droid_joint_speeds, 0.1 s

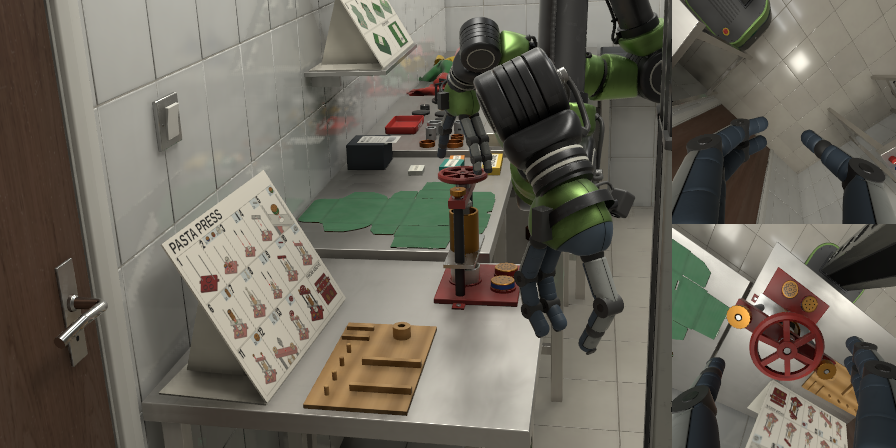R joints -23 -31 141 -38 -95 -115, 288 -202 1045, 0 1 -100, -64 77 1, 126, tips 0 -75 146, 12 74 147, -12 74 147. L joints 86 10 115 -29 -95 -142, 60 677 1109, 0 0 -100, -70 72 0, 36, tips 0 27 145, 12 -26 146, -12 -26 147. Torso joints 787. Base. Camera 37 1556 1522, 26 -91 -32, -96 -26 -7

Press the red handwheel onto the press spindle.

[0.94, 0.20, 0.12, 0.14, -0.32, -0.11, 0.00, 0.000, 0.000, 0.000, 0.000, 0.000, 0.000, 0.000, 0.000, 0.000, 0.00, 0.00, 0.00, 0.00, 0.00, 0.00, 0.71, 0.000, 0.000, 0.000, 0.000, 0.000, 0.000, 0.000, 0.000, 0.000, 0.000, 0.000, 0.000, 0.00]
